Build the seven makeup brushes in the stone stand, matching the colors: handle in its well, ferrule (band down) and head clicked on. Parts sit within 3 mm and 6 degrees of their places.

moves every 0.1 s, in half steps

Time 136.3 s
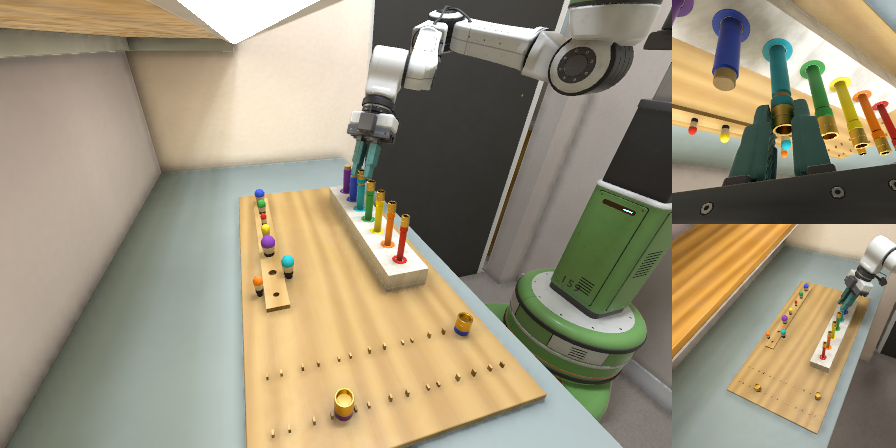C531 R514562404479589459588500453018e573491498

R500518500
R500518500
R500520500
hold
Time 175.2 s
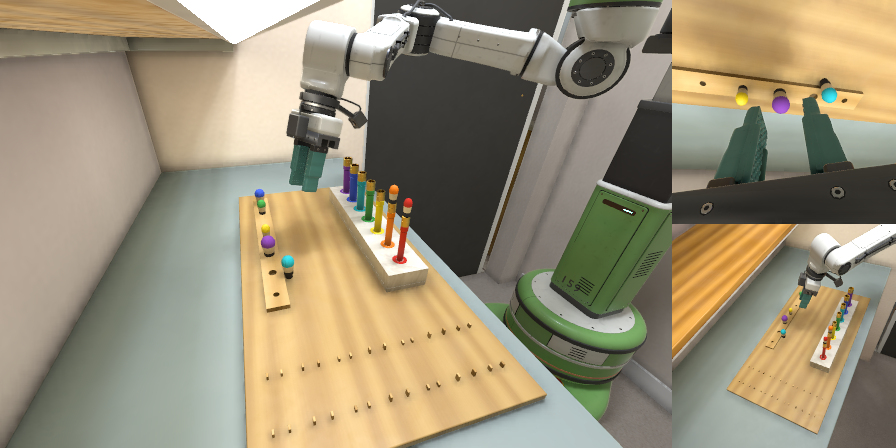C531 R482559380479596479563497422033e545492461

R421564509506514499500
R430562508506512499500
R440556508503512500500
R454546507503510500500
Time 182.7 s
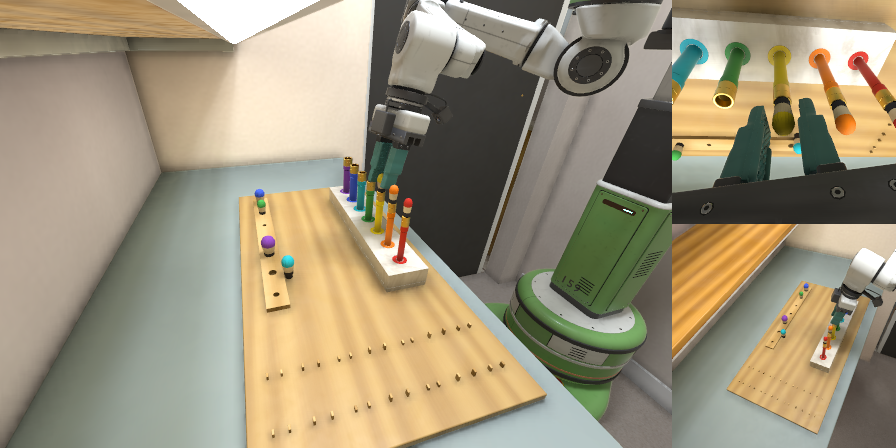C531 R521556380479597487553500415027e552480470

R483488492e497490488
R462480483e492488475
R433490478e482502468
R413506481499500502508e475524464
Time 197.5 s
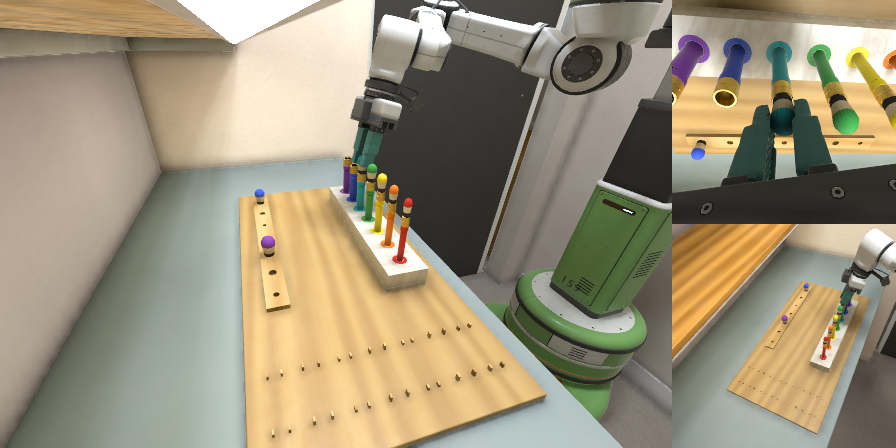C531 R514555404478597486553499415020e564485489

R502504501e501492498
R503490502
R502488501
hold
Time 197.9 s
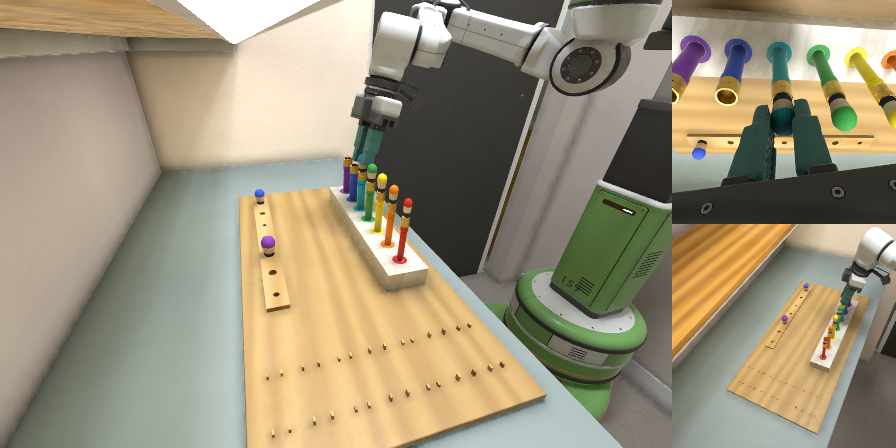C531 R514554405479597486553499415020e565483489

hold
hold
R500506500
R500512500500500500512
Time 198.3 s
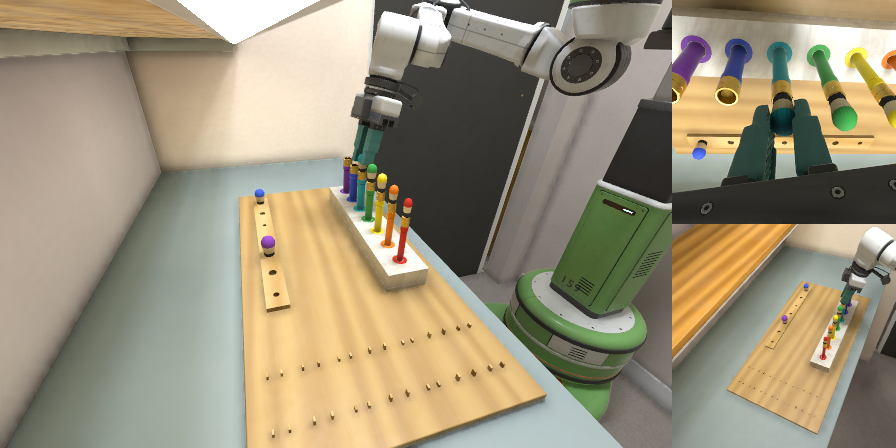C531 R514554405479597486553499415020e565483489

hold
hold
hold
hold
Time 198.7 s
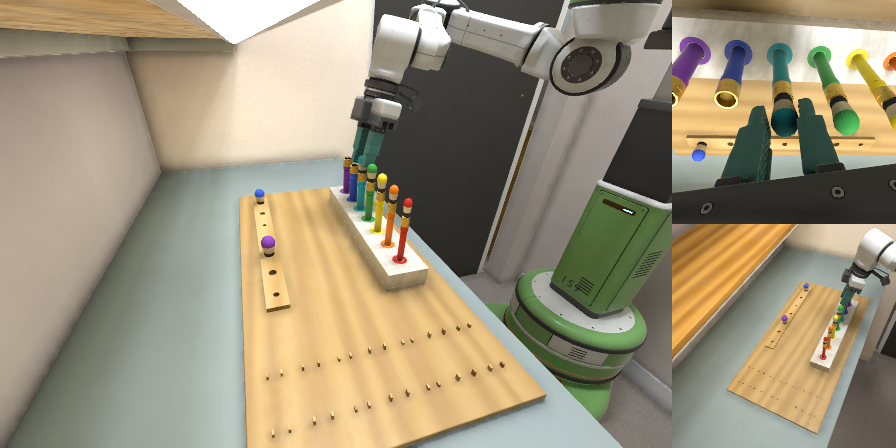C531 R514555405479597486553499415026e565484489

hold
hold
R500500500
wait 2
R482492491
R458488482
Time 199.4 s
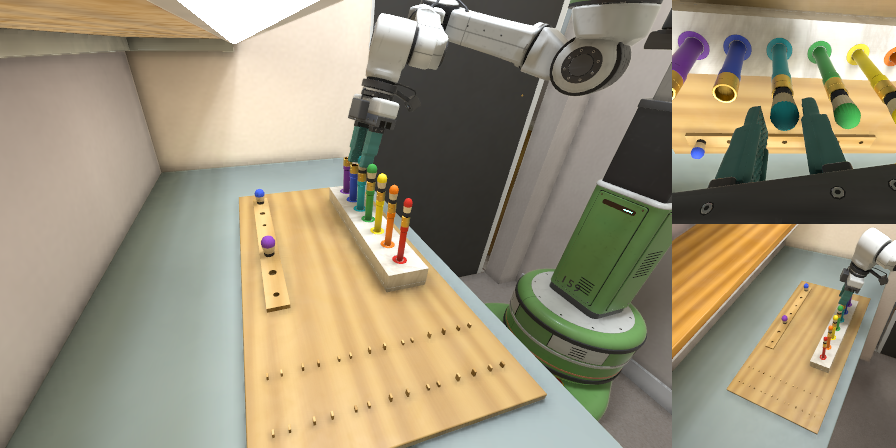C531 R511554404479597486553499415032e564484488

R431500478e463510460
R410518482500500500508e456520452
R401530490e456530452
R400534500e461534456
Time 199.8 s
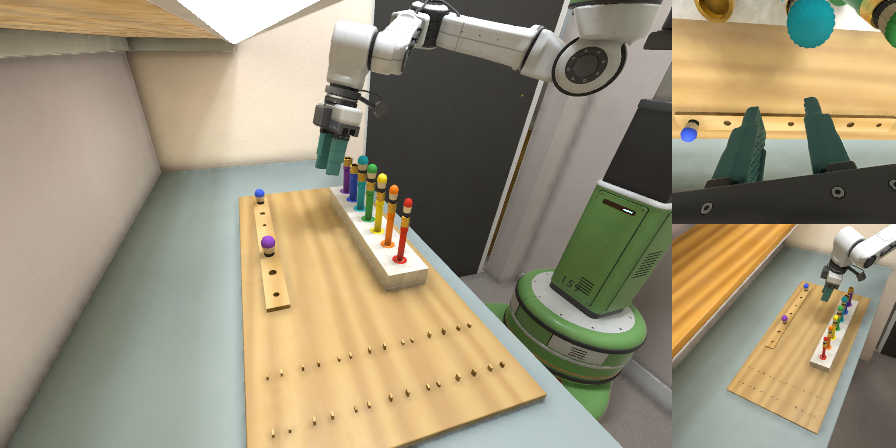C531 R493558400480597486553499415039e555488479

R404534515500500503500
R404534528
R408534542
R413532551
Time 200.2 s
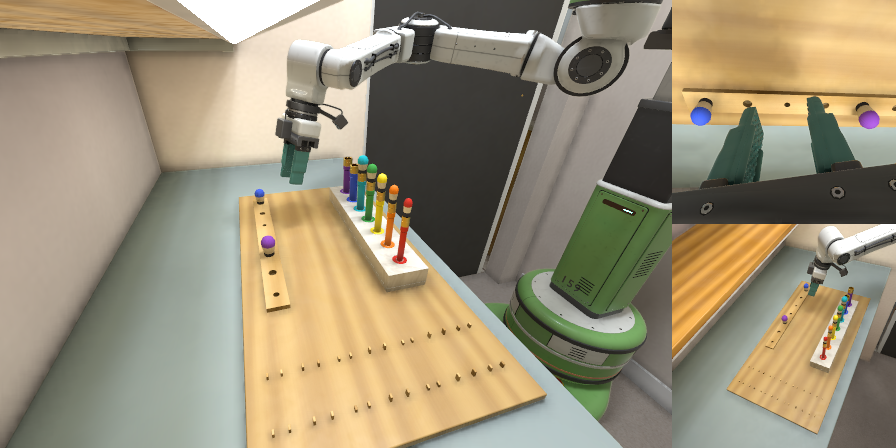C531 R473565407479597486553499415040e550496472

R417532559e486532479
R419530563e484526472
R427530560
R436526551
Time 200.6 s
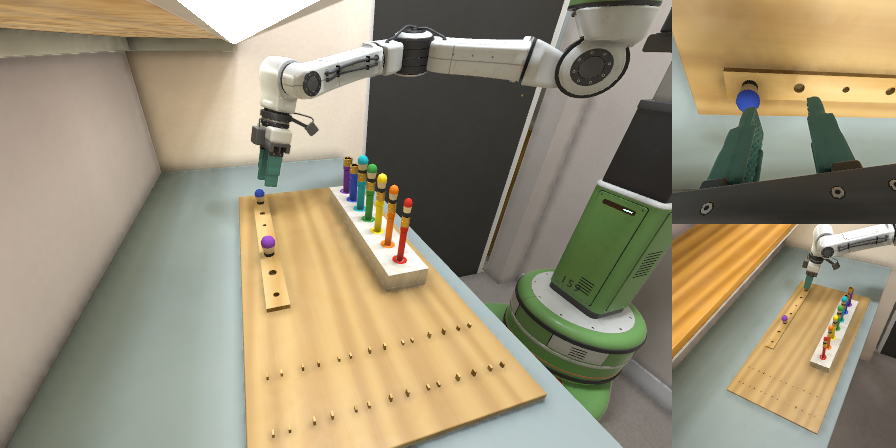C531 R457572419479597486553499415040e546503466

R452524541
R468522528
R483514515
hold
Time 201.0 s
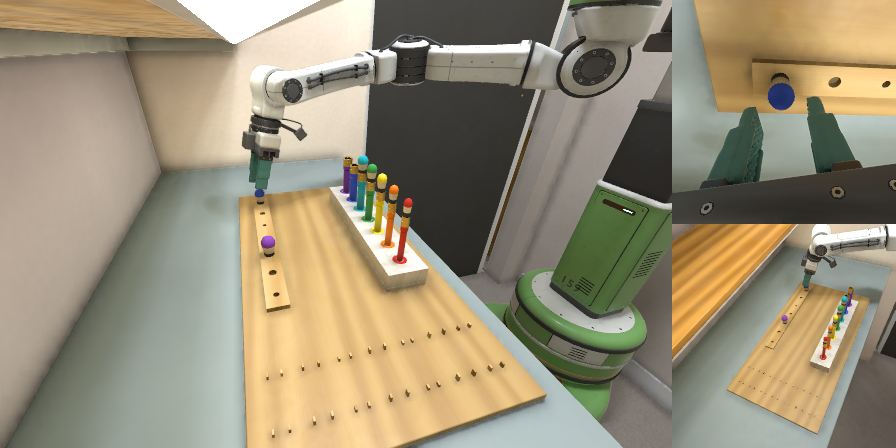C531 R451576424479597486553499415040e544508461

hold
hold
R500514500
R500528500
R500536500
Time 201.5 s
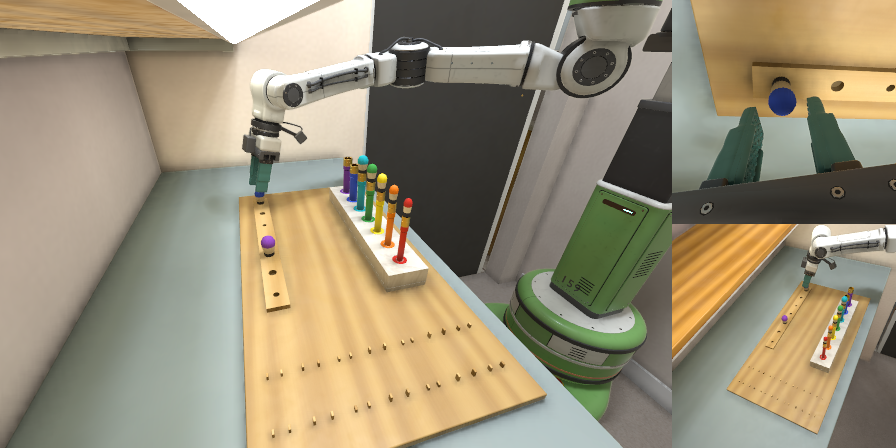C531 R451579424479597486553499415040e544510460

R502530501502500501460e501508498
R502520501e498506499
R501510498e498506499
Re498506499
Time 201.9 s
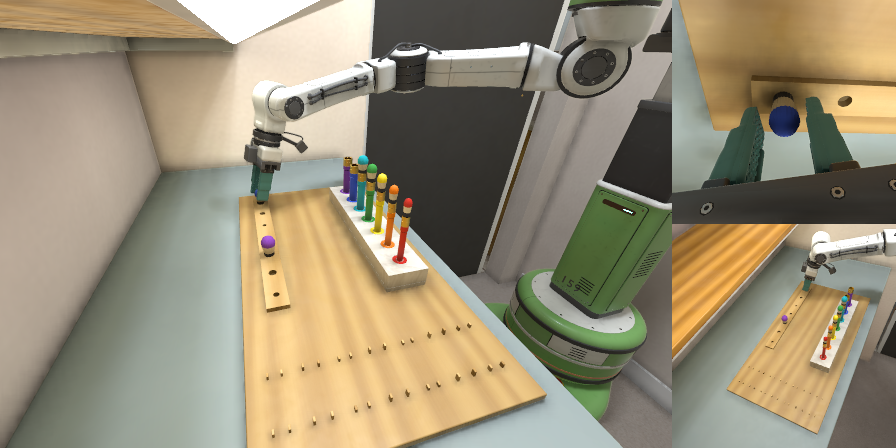C531 R451584424478597487553500415033e544512460

hold
hold
hold
R500480500
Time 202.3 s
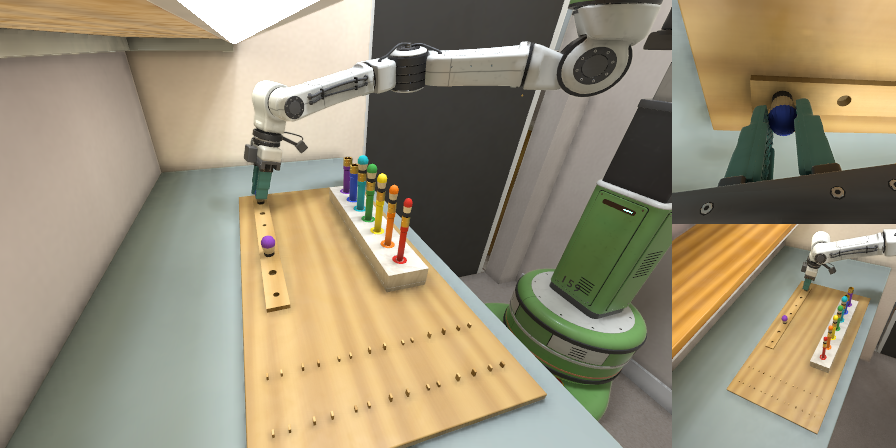C531 R451584424478597487553500415022e544512460

R503458500
R521438496
R543434494
R566432491e530444562
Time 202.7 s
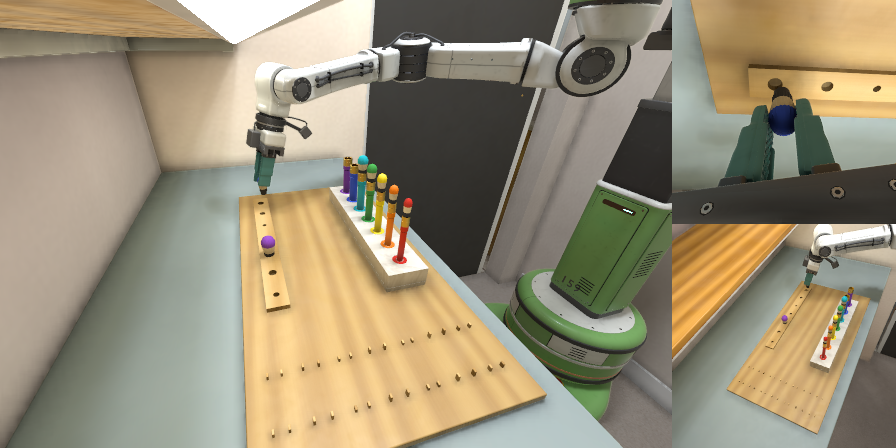C531 R455573423478597487553501415022e546506466

R581436488498500499500e539436564
R591440485
R596446485
R596446485
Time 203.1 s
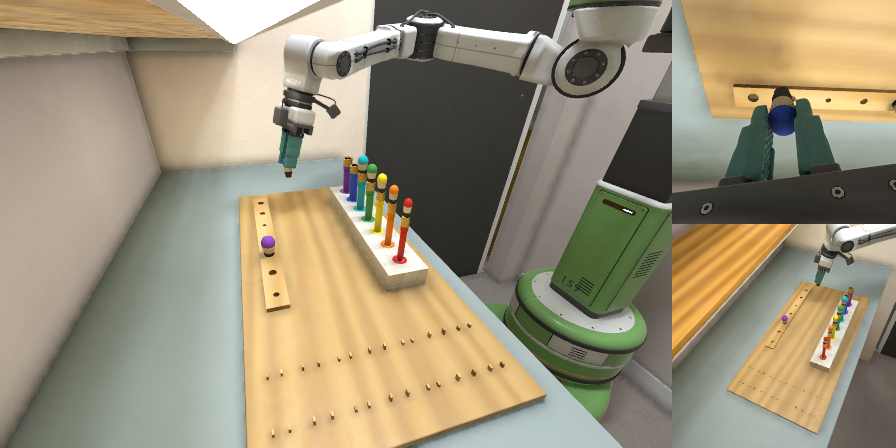C531 R473560420478597487552500415022e555494479

R601454486e545452546
R603462490e546452542
R603466490
R599476492
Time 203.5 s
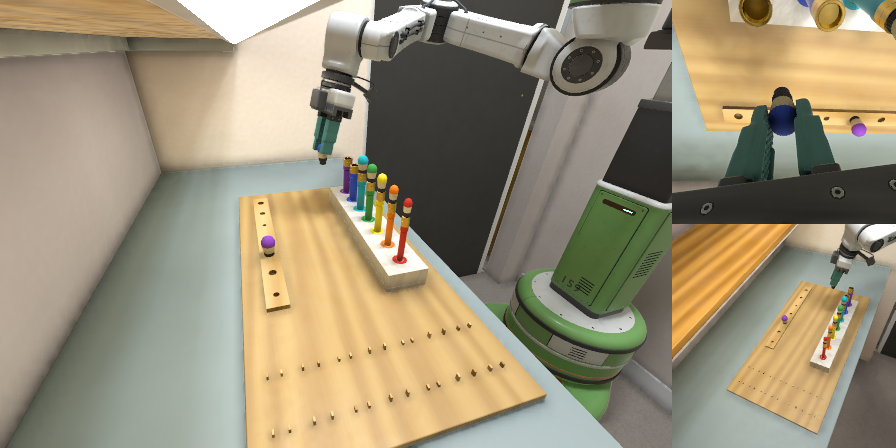C531 R494552418478597487553500415022e565484489

R589482491
R569492494e529482521
R548500495e518488512
R525502497e509494505
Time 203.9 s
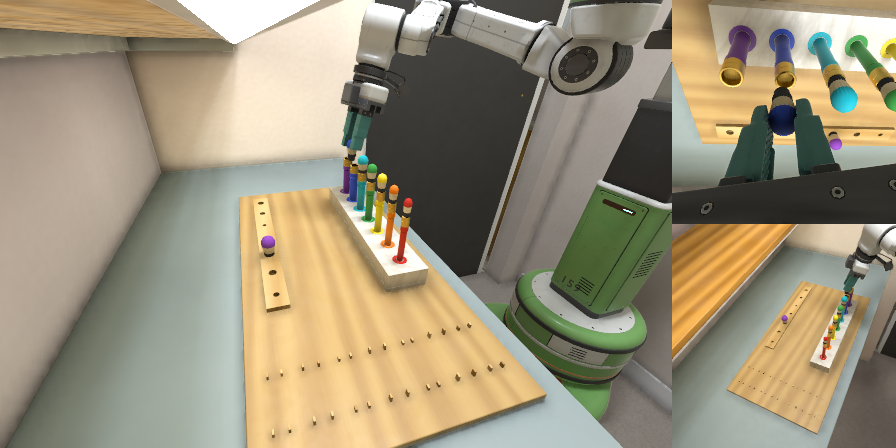C531 R509549417478597487553500415022e572481494

hold
hold
hold
R500506500
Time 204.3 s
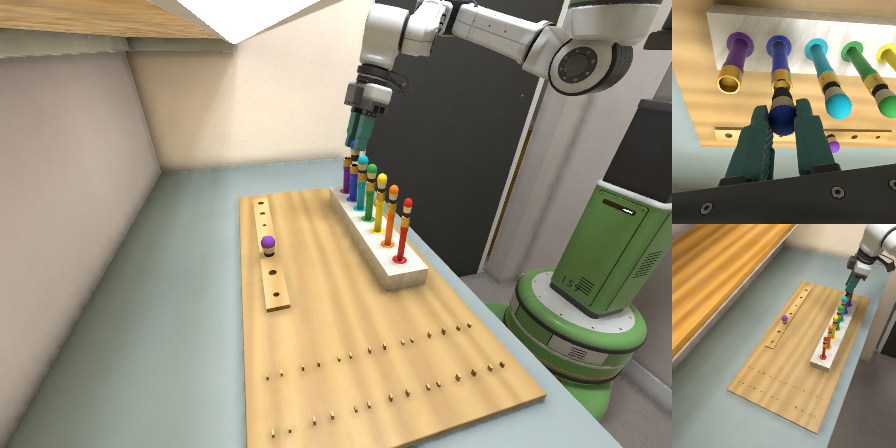C531 R510550417478597486553500415022e572480494

R500512500500500497500
R498518499
R498518499500500500500
R501512498
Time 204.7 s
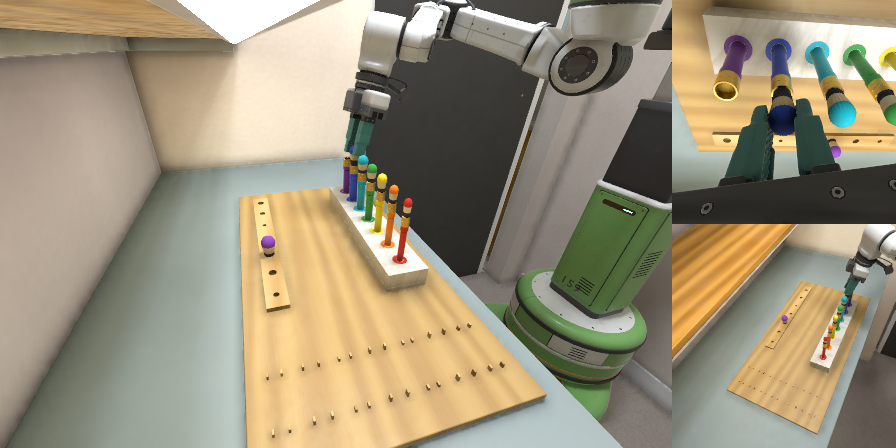C531 R510553416479597486553499415022e571482494

hold
R502506501
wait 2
R502512501
R502518501
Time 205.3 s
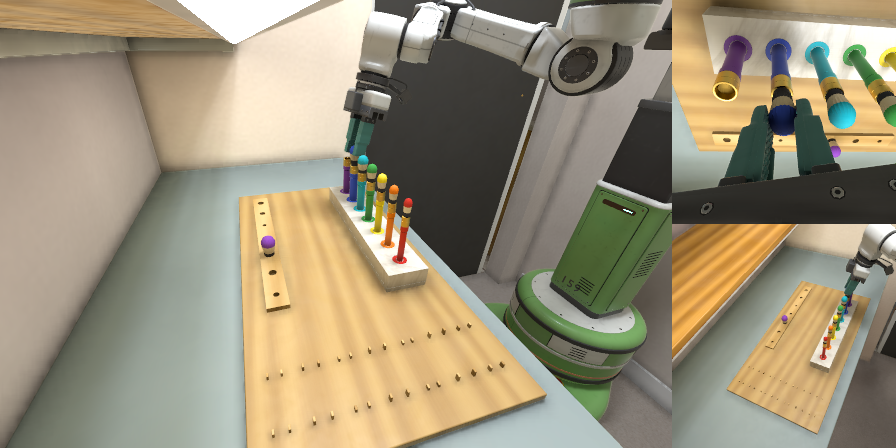C531 R510553416479597486553499415022e571483494

R500522500
R502526501
hold
hold
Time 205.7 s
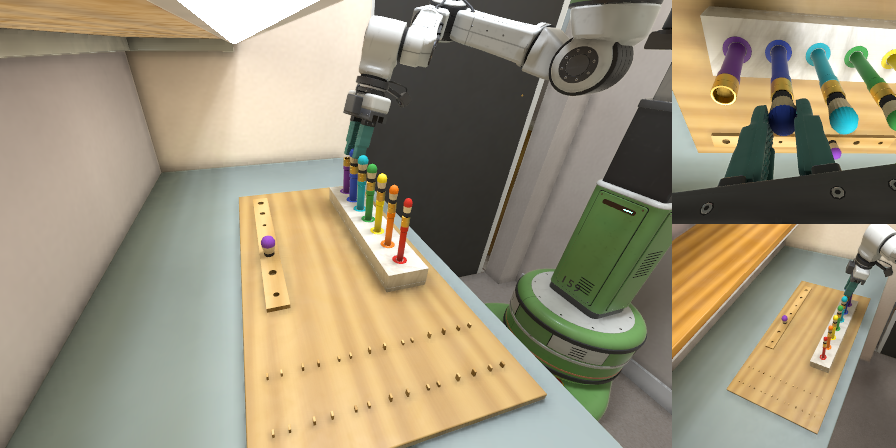C531 R510554416478597486553500415022e571484495

hold
R502504501
R502490501
R502488501
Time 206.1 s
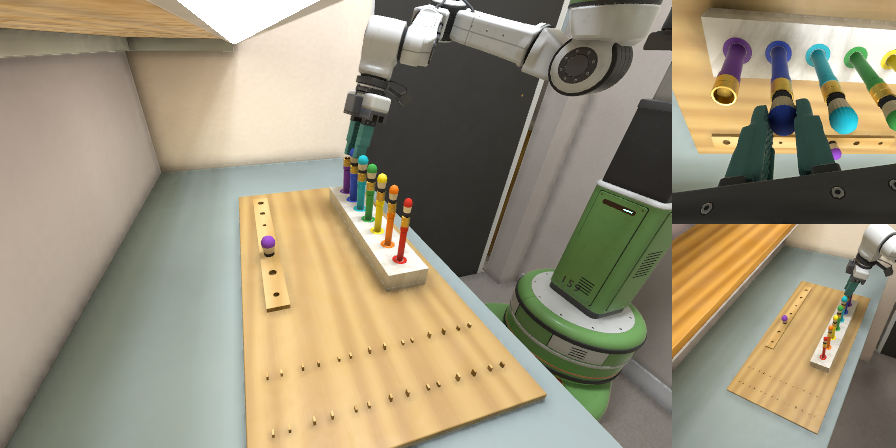C531 R510554416479597486553499415022e571484495

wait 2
R500498500
hold
R500506500
R500512500500500500511e498500499
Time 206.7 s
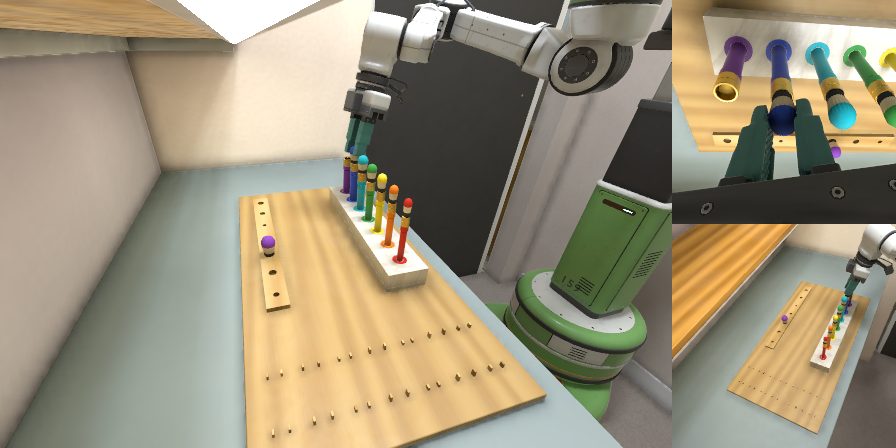C531 R510553417479597486553499415022e571483495

hold
hold
hold
hold
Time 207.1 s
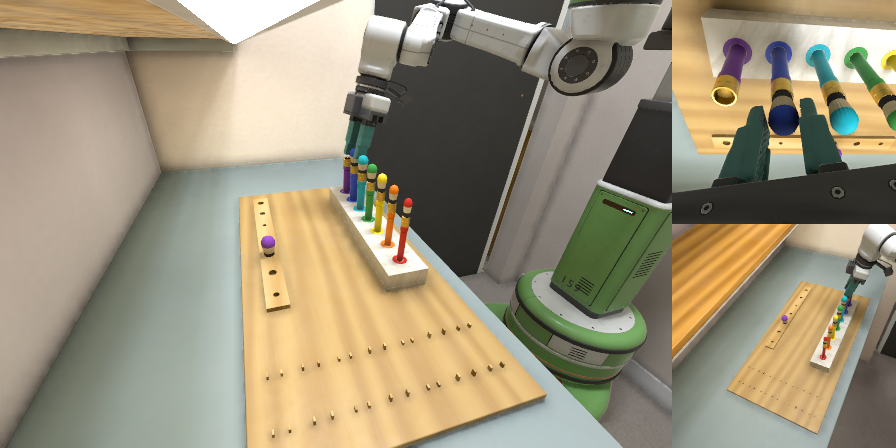C531 R510554416479597486553499415033e571483494

hold
hold
hold
R483492489
R463488476
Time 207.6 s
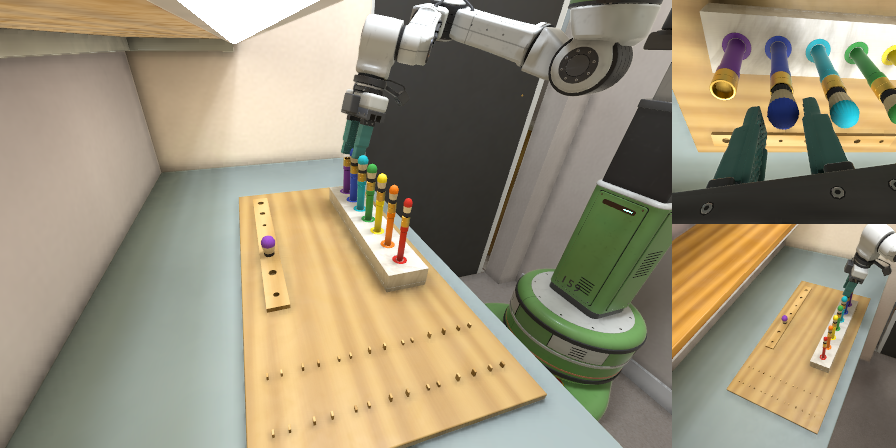C531 R508553415479597486553499415033e570483494

R442498461
R426514454500500500509e439518441
R419526448e437522435
R421528445
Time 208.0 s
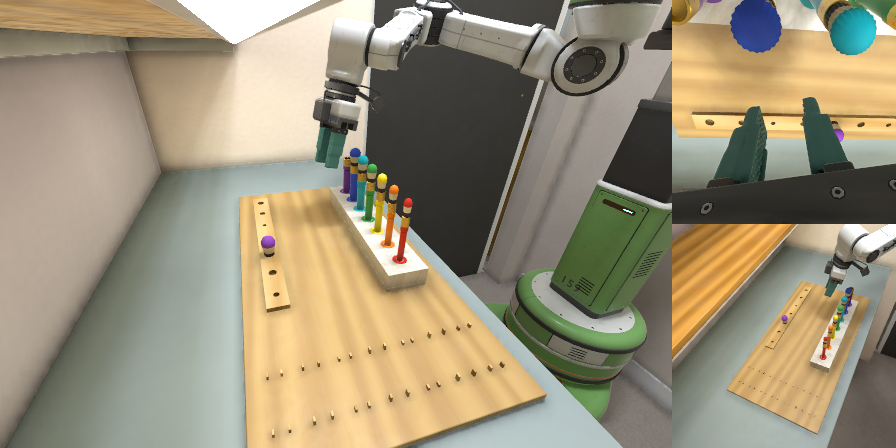C531 R492557405480597486553499415036e558486482

R426530441
R430532437
R438534430500500503500e451530420
R445534425e456528417
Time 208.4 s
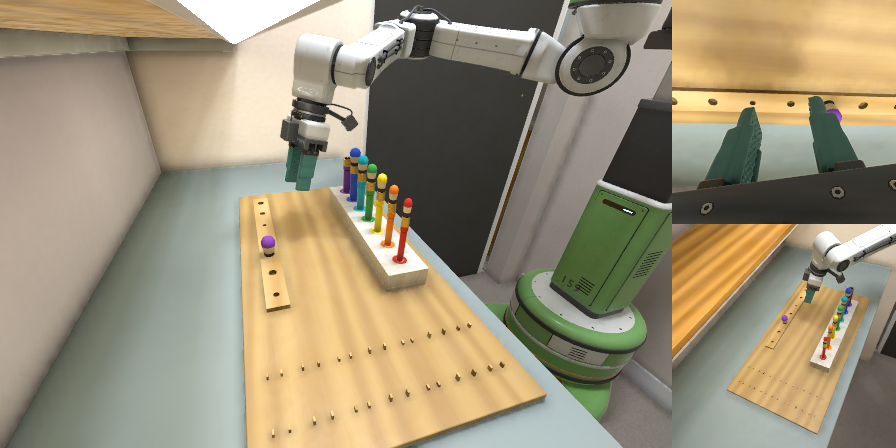C531 R478564391479597486553499415042e547494466

R451534420e460530412
R458536418e466532411
R465534421
R471534431
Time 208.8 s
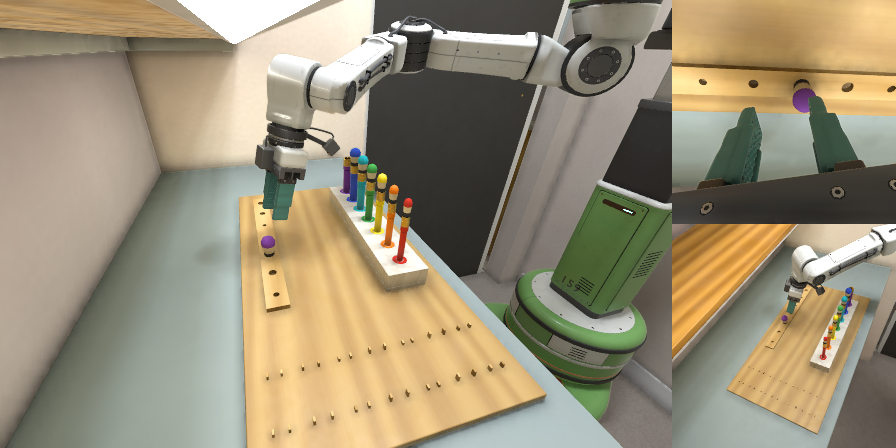C531 R470571375479597486553500415042e540500448

R480530448
R486524466
R492512484
R498504493
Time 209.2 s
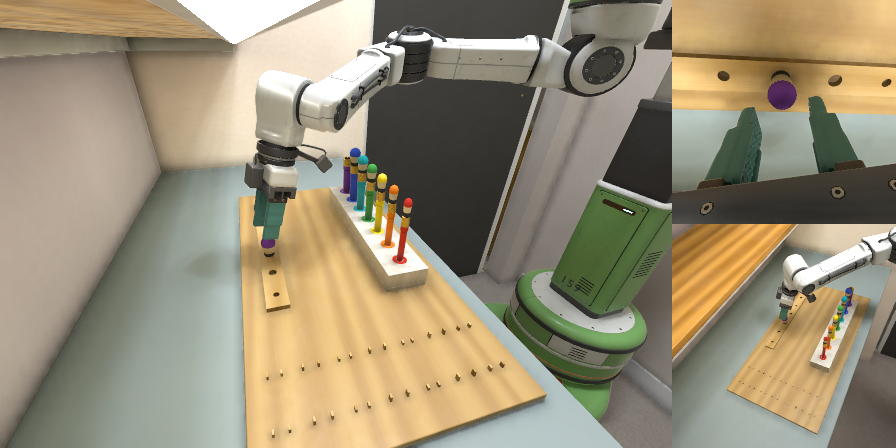C531 R467575368479597486553500415042e538505439

hold
hold
R502514501
R502530501
R502538501
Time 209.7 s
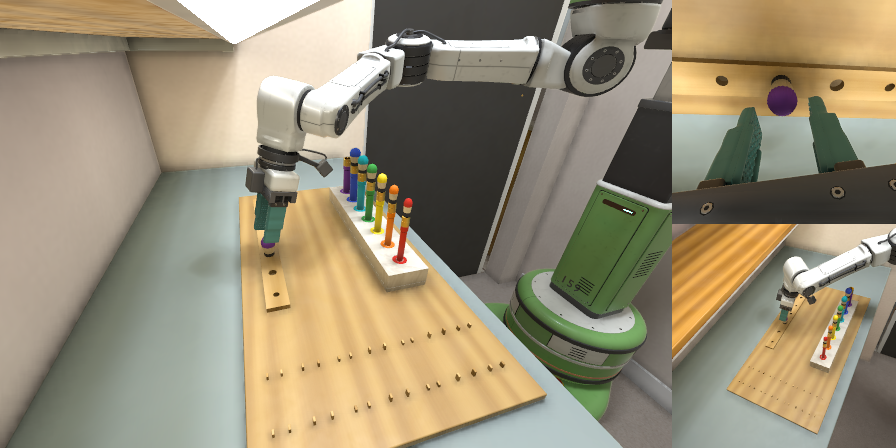C531 R468578368479597486553500415042e538507439

R500532500500500500460e498512499
R500520500500500500460
R500510500500500500460
R500504500500500500460
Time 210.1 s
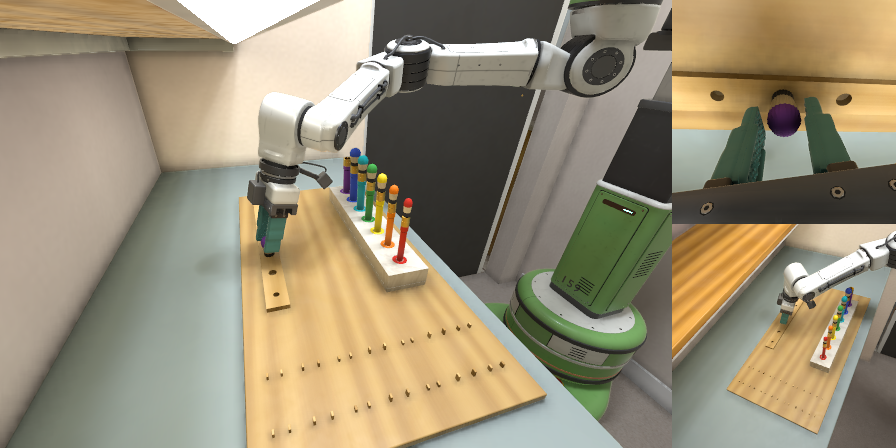C531 R467583368479597486553500415036e538509438

hold
hold
hold
R500478500
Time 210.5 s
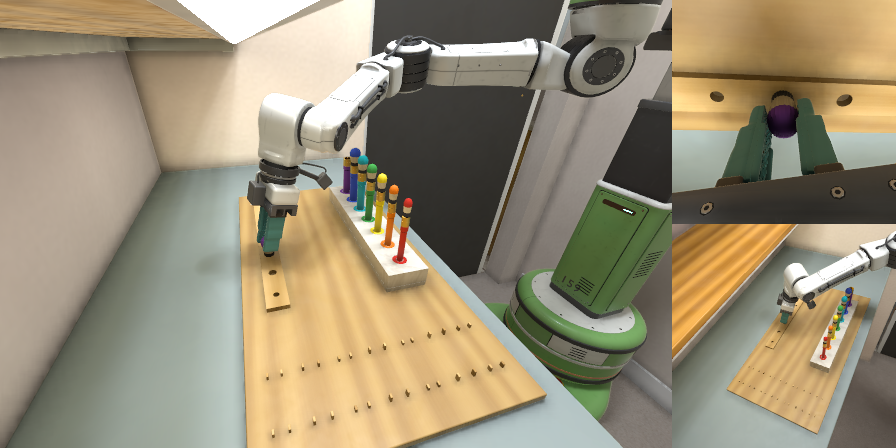C531 R467583369479597486553500415025e538509438

R503456502
R509438517
R517434534e509456546
R527432552e516446564
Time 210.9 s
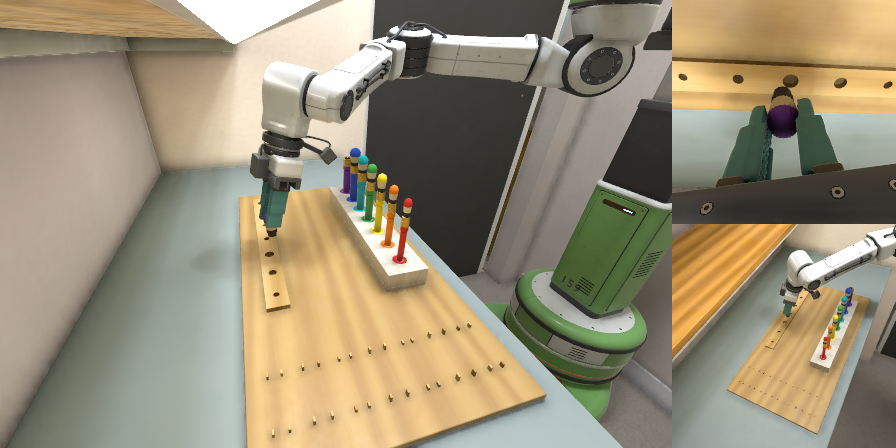C531 R470571373478597486552500415025e539502443

R533434565
R534436573
R537440576
R539442577
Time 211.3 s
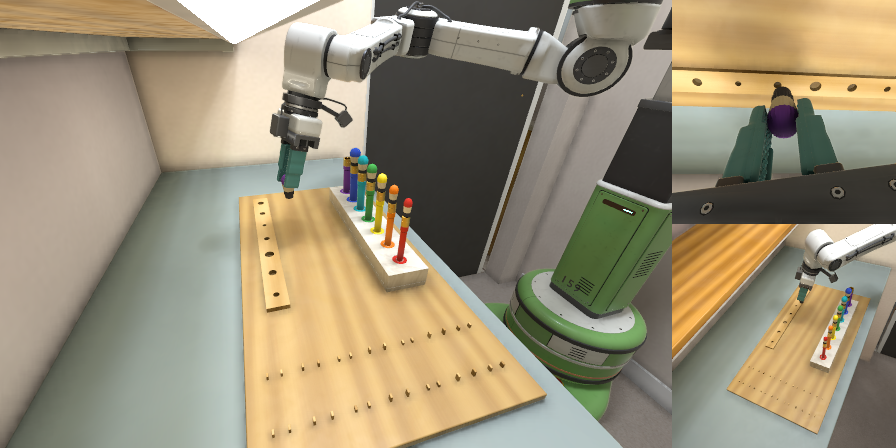C531 R477558389478597486553500415025e544493460

R543446578e544456576
R545452579e548458574
R549456580e554462574
R555462579
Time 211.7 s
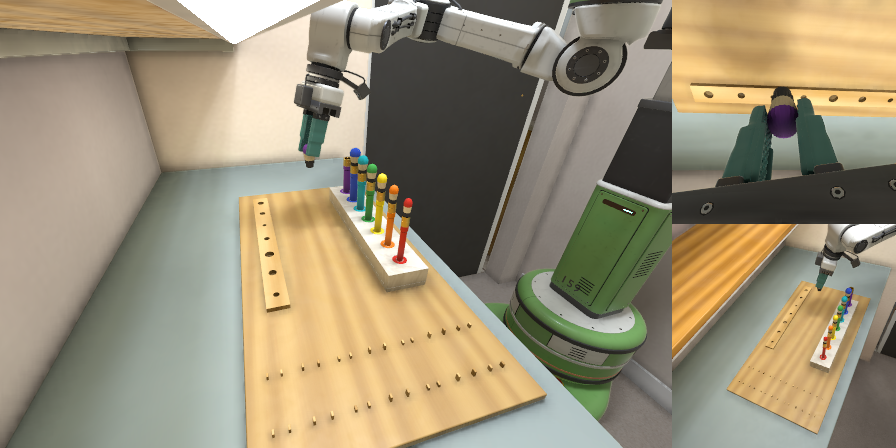C531 R486549403478597486553500415025e555484476

R559468577
R560478579
R563488578e570482566
R560502569
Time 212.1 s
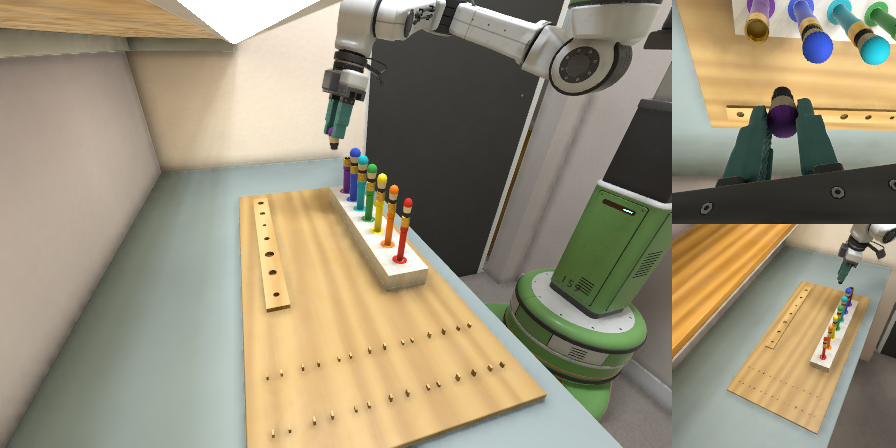C531 R500544422478597486553500415025e569480491

R552516557
R536528539
R522532520
R508522506
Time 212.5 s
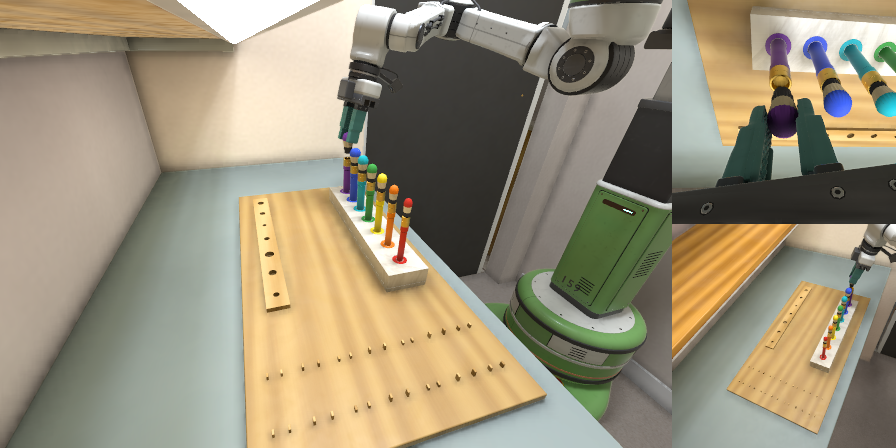C531 R507549429479597486553500415025e577482499

R502508501
hold
hold
R500504500
R502512501
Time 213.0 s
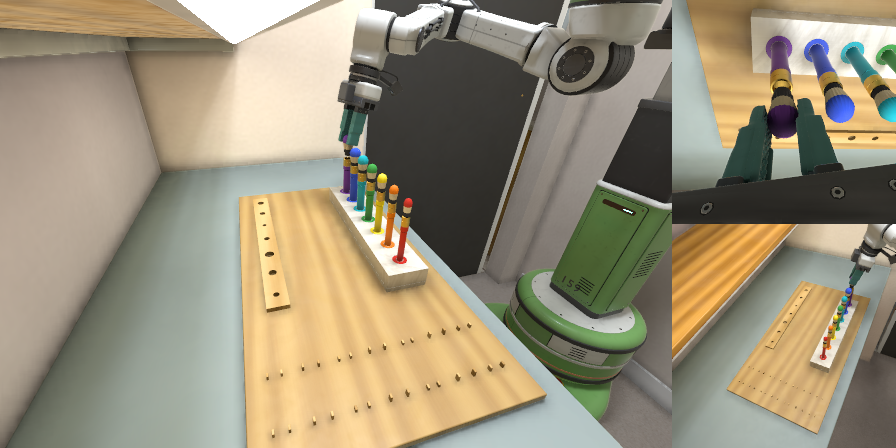C531 R507550429479597486553500415025e577483500

R502518501
R502518501e497502498
R500512500e498500499
R500510500501500498500
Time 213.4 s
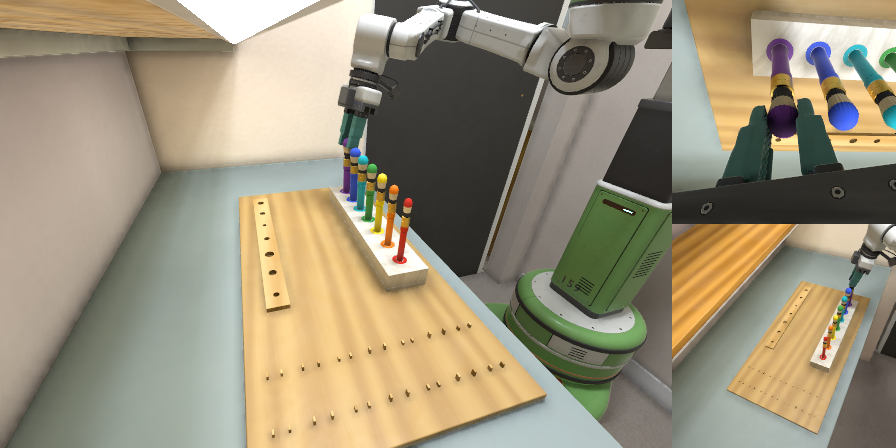C531 R507552429478597486553500415025e577484500

hold
hold
R503514500
R503522500
R501528498
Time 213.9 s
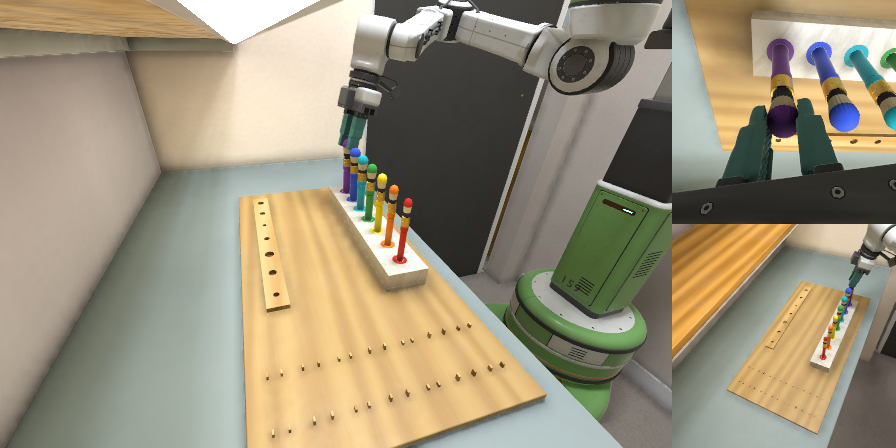C531 R507553429478597487553500415025e577484500

R501534498
R503534500
hold
hold
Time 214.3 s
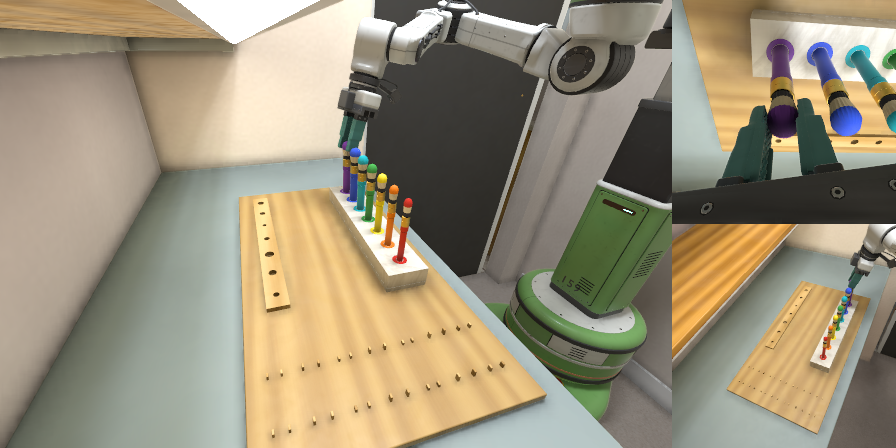C531 R506554429477596486553501415025e577485500

hold
R504518501
R504512501
R503520500
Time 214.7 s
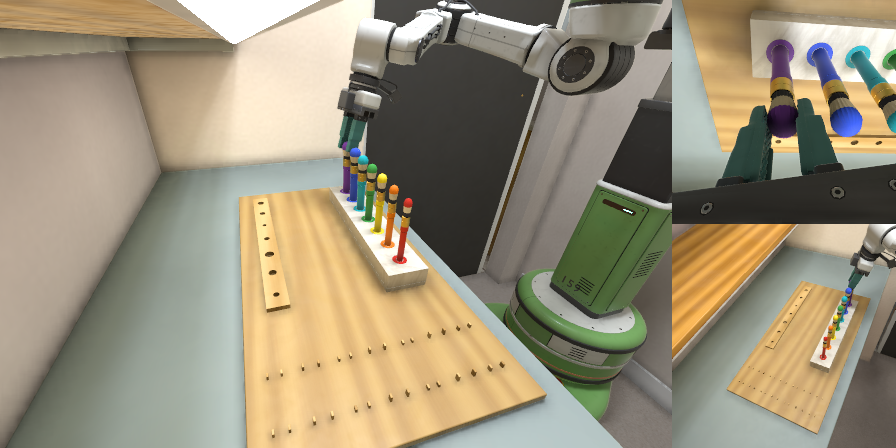C531 R506554429478597487553500415025e577485500

R503530500
R504532501
hold
hold
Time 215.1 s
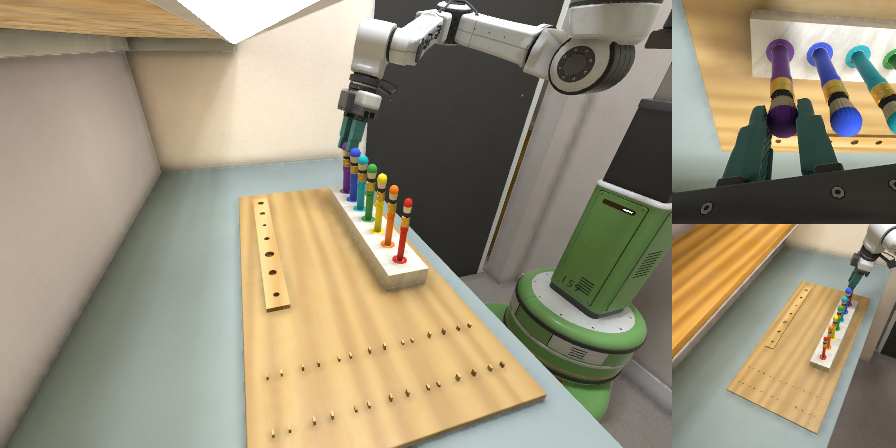C531 R506554429477596486553501415025e577486500

R504510501
R504492501e501484496
R502488501
hold
